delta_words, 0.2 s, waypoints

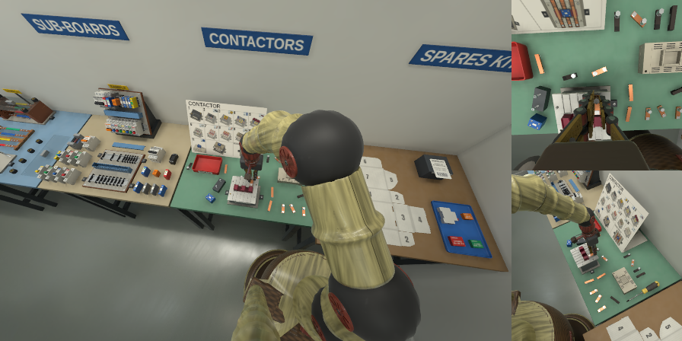R -15 812 399, 0 100 0, 99 0 -14, 9. Camera 929, 0 88 47, 100 0 0

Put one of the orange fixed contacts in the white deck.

R right 1 down 5 cw 1 close 1
